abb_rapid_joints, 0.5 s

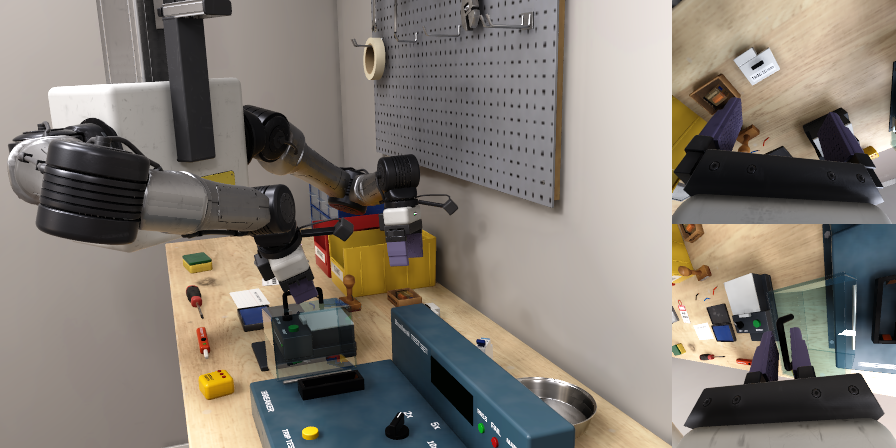R joints 94 29 -109 133 -106 46 60, 321 8 188, -5 50 -86, 73 -57 -38, 18. L joints -12 61 8 140 -115 100 55, 310 363 149, 13 -8 -99, 23 -97 11, 94. Torso joints 434. Base. Camera 989 -787 537, -58 78 -23, 81 59 -5
T_ROB_R: MoveAbsJ [93.6,29.0,-108.7,133.4,-105.9,45.6,60.5], vmax, fine, tool0;
T_ROB_R: g_MoveTo 18.2;
T_ROB_L: MoveAbsJ [-11.6,60.7,7.6,140.4,-114.8,99.6,54.8], vmax, fine, tool0;
T_ROB_L: g_MoveTo 94.0;
Set_torso [434.0];
Set_base [0.0,0.0,0.0];

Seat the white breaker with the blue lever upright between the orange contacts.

T_ROB_R: MoveAbsJ [97.4,30.2,-108.2,133.6,-100.2,45.2,56.4], vmax, fine, tool0;
T_ROB_L: MoveAbsJ [-11.4,60.9,7.7,140.5,-114.4,99.8,54.9], vmax, fine, tool0;
Set_torso [432.2];
Set_base [0.0,0.1,0.0];
